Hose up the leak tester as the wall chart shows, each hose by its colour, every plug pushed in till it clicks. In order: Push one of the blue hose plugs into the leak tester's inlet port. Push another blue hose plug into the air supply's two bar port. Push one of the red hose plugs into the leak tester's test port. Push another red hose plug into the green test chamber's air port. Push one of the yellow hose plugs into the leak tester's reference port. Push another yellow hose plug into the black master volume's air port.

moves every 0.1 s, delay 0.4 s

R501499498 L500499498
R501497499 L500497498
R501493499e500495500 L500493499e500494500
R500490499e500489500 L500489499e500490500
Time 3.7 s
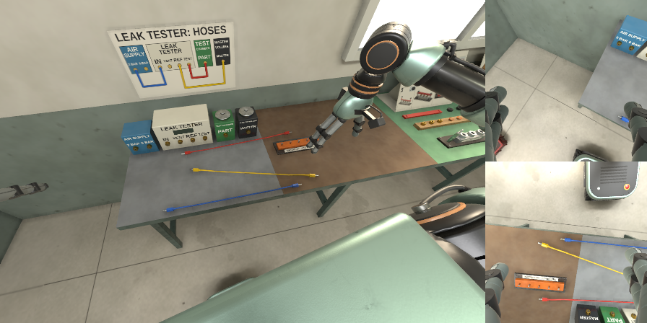C552 R565595344500600500407500464126t500425646i512574647m488574647e625554294 L378586289460580545579504562126t500575645i512426647m488426647e366549192

R500491498 L500491499e501491499
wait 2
R501499499
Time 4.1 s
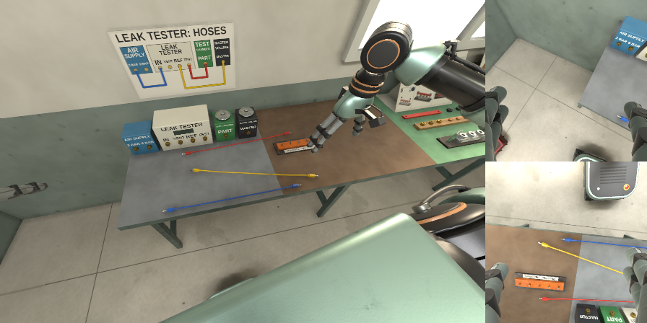C552 R565595344500600500407500464126t500425646i512574647m488574647e625555294 L378586289460580545579504562126t500575645i512426647m488426647e366550192

hold
hold
hold
hold
hold
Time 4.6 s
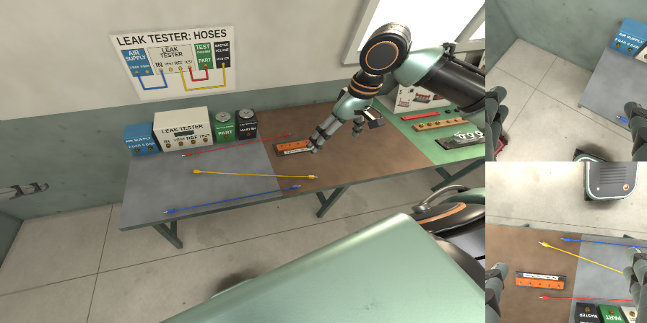C552 R565595344500600500407500464126t500425646i512574647m488574647e625554294 L378586289460580545579504562126t500575645i512426647m488426647e366549192

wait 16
L502501499501499498500
L504503501502499495500
L506506504502498491500
L508508507503496486500e500507500
L511510509505495482500e500508501
L514511512506493479500e500512501
L517511514507492474500e500516502
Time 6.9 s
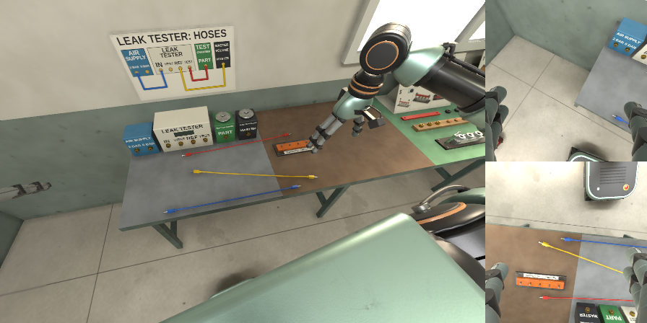C552 R565595344500600500407500464126t500425646i512574647m488574647e625555294 L380588290465582546578498563126t500575645i512426647m488426647e365552193

L519509517507490470500e500517501
L519506519507488467500e500519502
L519504522508485463500e502523503
Re500498500 L518500525508483459500e502526503
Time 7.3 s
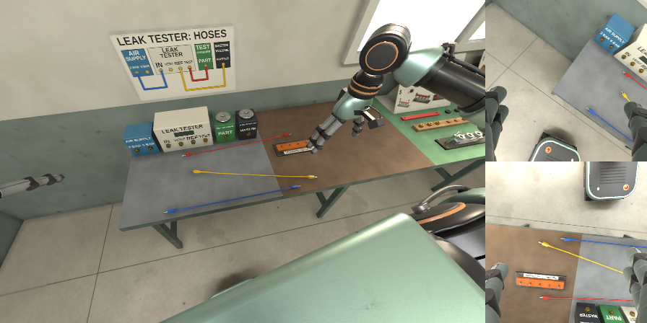C552 R565595344500600500407500464126t500425646i512574647m488574647e625554294 L385592295483585549568474568126t500575645i512426647m488426647e365555193

L514496527508481455500
L511492528508480453500
L511490527508482453500
L516490524511487456500
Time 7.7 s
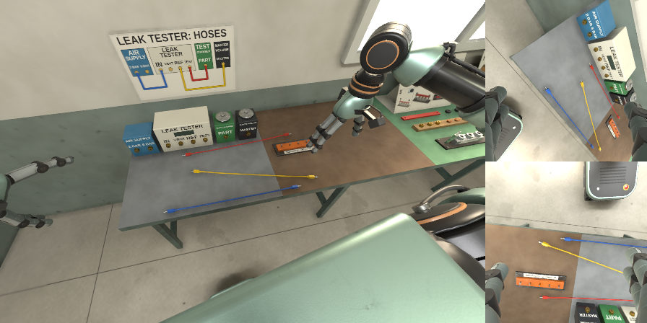C552 R565595343500600500407500464126t500425646i512574647m488574647e625554294 L395594305520578560524437574126t500575645i512426647m488426647e366565194

L520492519514490460500
L517493515515490463500
L509494512515487463500
L497499509513483463500
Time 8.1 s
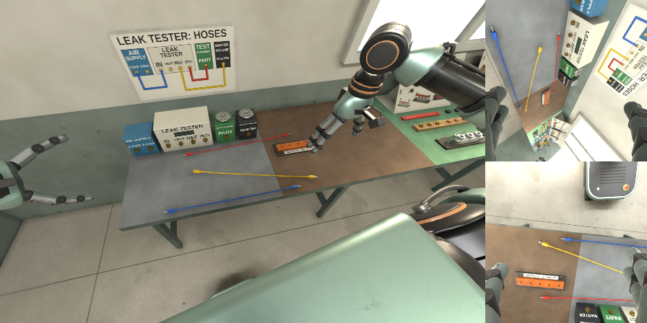C552 R565595344500600500407500464126t500425646i512574647m488574647e625555294 L400591316544551574466433566126t500575645i512426647m488426647e369574195

L485507506509479463500
Re501496498 L475517502506476463500
L469530496502473464500
L465546489497471463500
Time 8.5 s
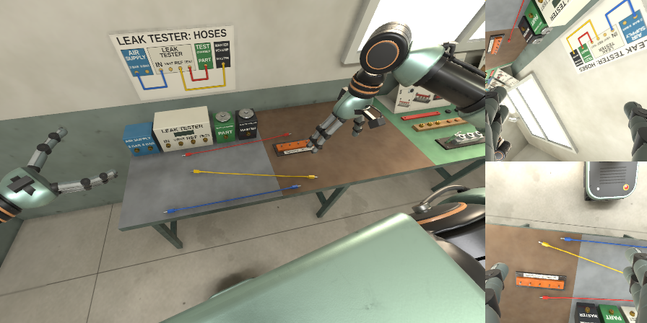C552 R565595343500600500407500464126t500425646i512574647m488574647e625555294 L405588324543502590418458540126t500575645i512426647m488426647e380597192

L466559482493470464500
L470568475489470466500
Re501496499 L474568472487471470500
L479556473487475476500
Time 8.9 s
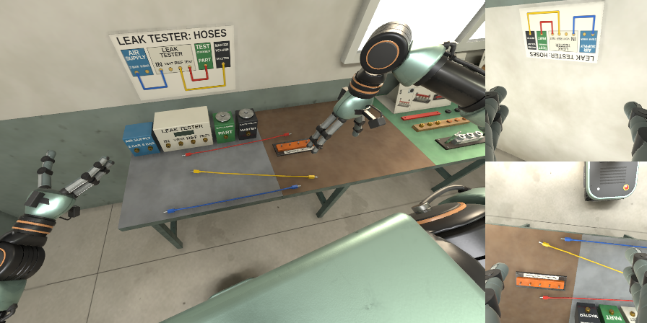C552 R565595343500600500407500464126t500425646i512574647m488574647e625554294 L393597324507486599400501508126t500575645i512426647m488426647e393609188

L481549473487476480500
L485543472487477482500
L491541471487479483500
L497541469487480483500
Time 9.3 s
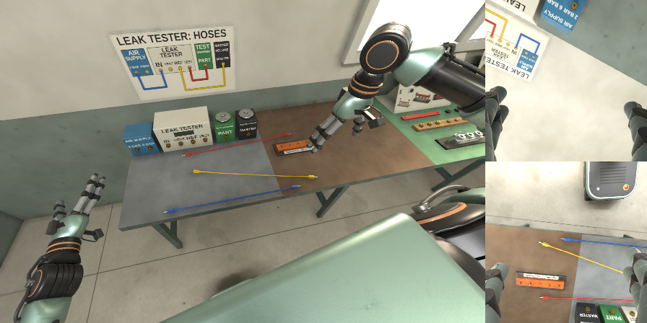C552 R565595344500600500407500464126t500425646i512574647m488574647e625554294 L379628313460512591421546459126t500575645i512426647m488426647e417620182

L503540468487482483500
L508538468486483483500
L513535470487485483500
L518528476490486482500
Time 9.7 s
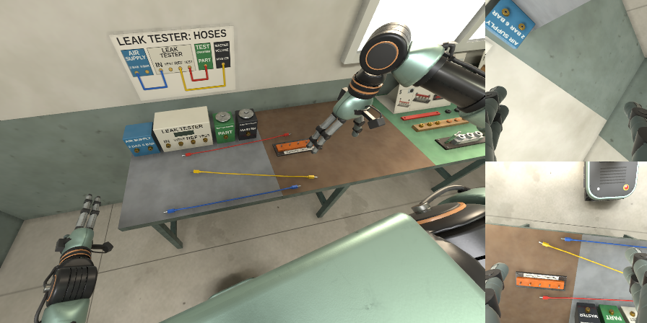C552 R565595344500600500407500464126t500425646i512574647m488574647e625554294 L374647301441540570451552430126t500575645i512426647m488426647e427623182

L524522485494487480500
L528512500499488478500
L532504512503489476500
L533498519505491477500
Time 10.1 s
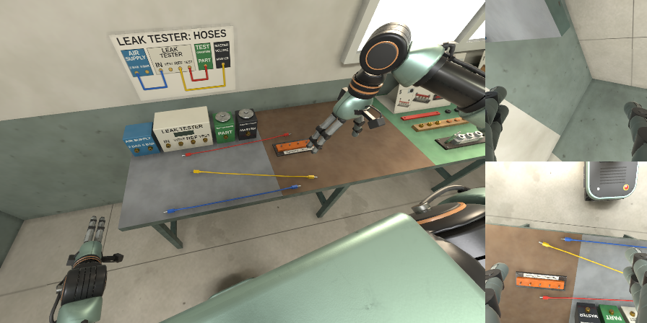C552 R565595344500600500407500464126t500425646i512574647m488574647e625555295 L379663288441566547482546413126t500575645i512426647m488426647e435625184

L532494521506494479500
L527492519506496482500
L523491515505497485500
L519492512503498487500
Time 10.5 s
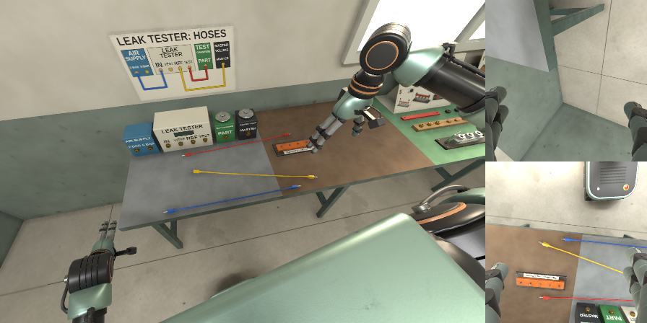C552 R565595344500600500407500464126t500425646i512574647m488574647e625555294 L393666292459582541512549414126t500575645i512426647m488426647e442628193

L515493509503499490500
L510495506502499494500
L505497503
L502498500500500499500
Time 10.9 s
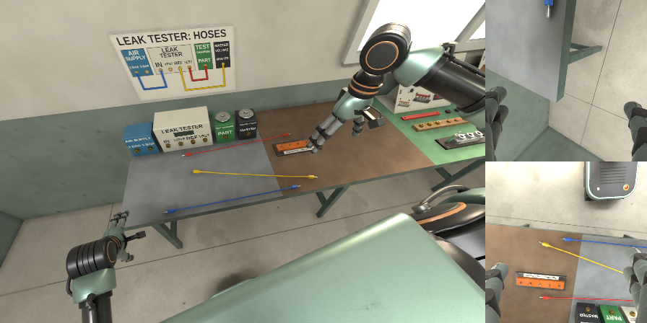C552 R565595344500600500407500464126t500425646i512574647m488574647e625555294 L404663299476586545528550418126t500575645i512426647m488426647e444630200

hold
hold
L499500499
hold
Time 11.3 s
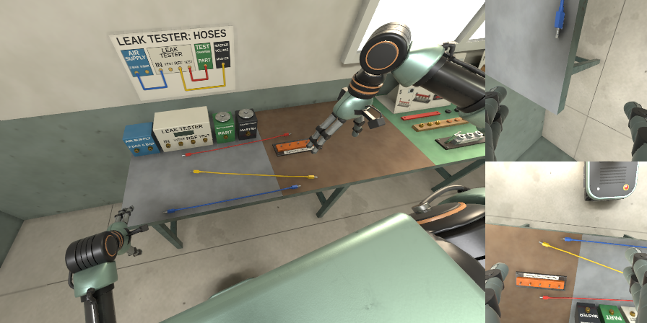C552 R565595344500600500407500464126t500425646i512574647m488574647e625555294 L407662301481587546531550419126t500575645i512426647m488426647e446630202

R498501500501501500500t500506500i500494500m500494500 Lt500494500i500506500m500506500
R494508504502504502500t500512500i500488500m500488500 Lt500488500i500512500m500512500
R489516508503508504500t500511500i500489500m500489500 Lt500489500i500512500m500512500
R485524512505512505500t500509499i500490499m500490499 Lt500490500i500511500m500511500
R481528514506515506500t500507500i500489500m500489500 Lt500493500i500511500m500511500
R479529513506516507500t500506500i500489500m500489500 Lt500494500i500511500m500511500
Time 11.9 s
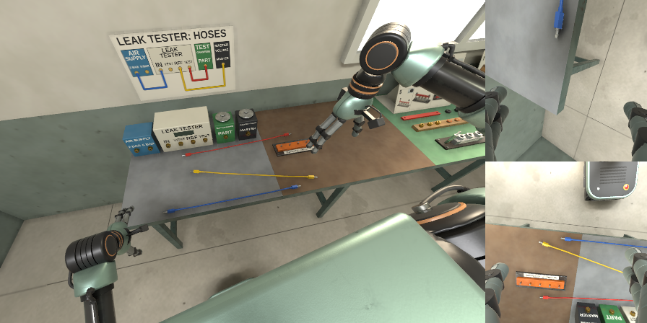C552 R565595344500600500407500464126t500426646i512572647m488572647e625556295 L407662301481587546531550419126t500574646i512428647m488428647e446630202

R479528511506516508500t500506500i500488500m500488500 Lt500495500i500511500m500511500
R480526508505516507500t500507500i500489498m500489498 Lt500494499i500511497m500511497
R481526506505517507500t500507500i500489493m500489493 Lt500493499i500511493m500511493
R481526505504517507500t500508500i500488487m500488487 Lt500492499i500513487m500512487
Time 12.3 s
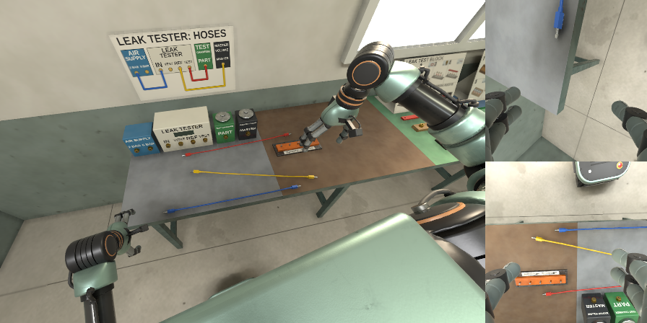C552 R558607350492599508402494482097t500441646i512555647m488555647e619576297 L407662301481587546531550419097t500559646i512445647m488445647e445630202

R482525504504516508500t500509498i500488486m500488486 Lt500491498i500512487m500512487
R482525503504516508500t500509494i500489490m500489490 Lt500491495i500511491m500511491
R485524501503516507500t500509491i500489496m500489496 Lt500490491i500510495m500511495
R485524499503517507500t500510487i500490499m500490499 Lt500489487i500509498m500510498
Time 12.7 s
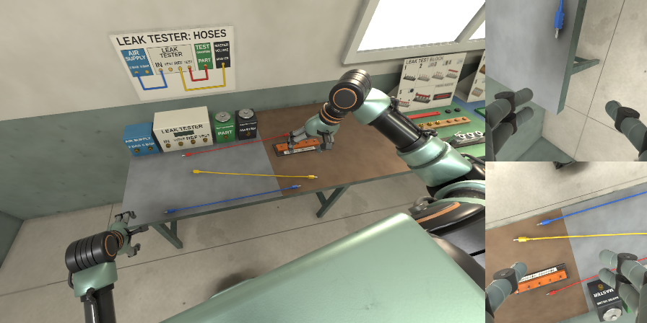C552 R550618354485597518401484506074t500449646i512540643m488540643e613591294 L407662301481587546531550419074t500551645i512460642m488460642e446630202

R486525498503518507500t500511489i500495500m500495500 Lt500489489i500506499m500506499
R486524497503517506500t500509493i500497500m500497500 Lt500491493i500504500m500504500
R488523496502517506500t500507497 Lt500493497
R488524495502517506500t500506499 Lt500495499
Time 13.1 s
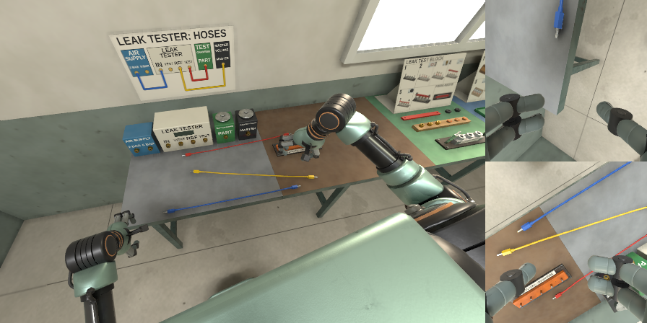C552 R543630356480594526408472528048t500461639i512526631m488526631e607603287 L407662301481587546531550419048t500539638i512474631m488474631e446630202

R489524494502517506500t500505500i500499500m500499500 Lt500495500
R490523493502517506500t500504500 Lt500495500
R492523492501517506500t500501500 Lt500499501
R493523490501518505500t500502499i500498499m500498499 Lt500499500i500502500m500502500
